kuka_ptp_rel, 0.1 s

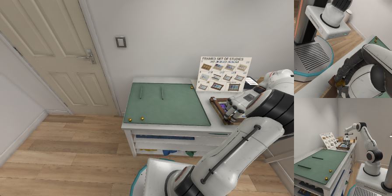R joints 43 36 69 -44 143 146, 452 -327 66, -2 0 -100, -45 89 1, 7, tips 15 52 175, 35 77 178, 7 83 178, -14 59 80, -31 59 72. Torso joints 340. Base. Camera 22 166 609, 70 10 -71, 15 -99 0

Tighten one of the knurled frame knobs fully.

GRIP(0.0)
SET_thumb({thumb_x -2.6, thumb_y -8.6, thumb_z 4.6})
SET_index({index_x 1.3, index_y 3.6, index_z 1.9})
SET_middle({middle_x 0.0, middle_y 4.4, middle_z 2.4})
